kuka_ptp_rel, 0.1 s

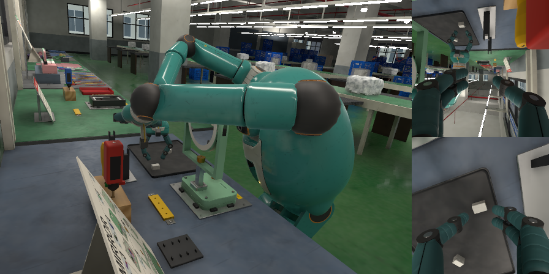R joints 128 46 -119 102 109 -52 65, 474 -92 59, 1 0 -100, 100 8 1, 38, tips 0 -28 146, 12 27 146, -12 27 147. L joints 97 85 -79 97 -17 49 11, 534 155 265, 13 -90 -42, 99 14 2, 40, tips 0 29 145, 12 -28 147, -12 -28 147. Torso joints 437. Base. Camera 499 920 483, -20 -93 -31, -98 18 9

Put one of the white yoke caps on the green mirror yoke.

R: PTP_REL {A1 -0.49, A2 -0.24, A3 -0.13, A4 -0.12, A5 -0.46, A6 0.35, A7 0.04}
R: GRIP(32.7)
R: SET_thumb({thumb_x 0.0, thumb_y 2.0, thumb_z -0.5})
R: SET_index({index_x 0.0, index_y -1.5, index_z 0.1})
R: SET_middle({middle_x 0.0, middle_y -1.6, middle_z 0.0})
L: GRIP(39.8)
